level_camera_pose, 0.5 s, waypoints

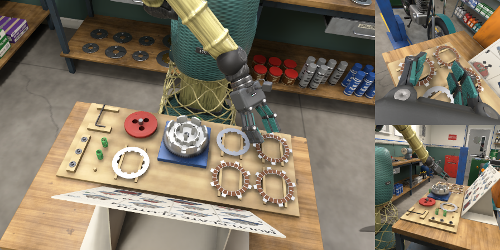R 275 640 500, 47 61 -63, -80 0 -60, 60. Camera 752, 6 78 63, 100 -8 0
R569660375547561437420500440060

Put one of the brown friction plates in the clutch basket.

R573676369547561437420500440030
